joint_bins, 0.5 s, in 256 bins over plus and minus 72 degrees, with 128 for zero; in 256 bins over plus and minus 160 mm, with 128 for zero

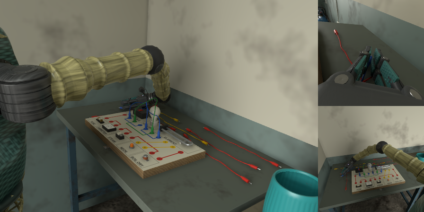R joints 97 17 29 52 35 -80 55, 920 -81 36, -22 92 -31, 97 23 -1, 11. Torso joints 579. Base. Camera -461 -766 566, 89 31 -33, 34 -94 5

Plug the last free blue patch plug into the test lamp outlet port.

160 125 114 160 95 137 123 12 127 128 128 128
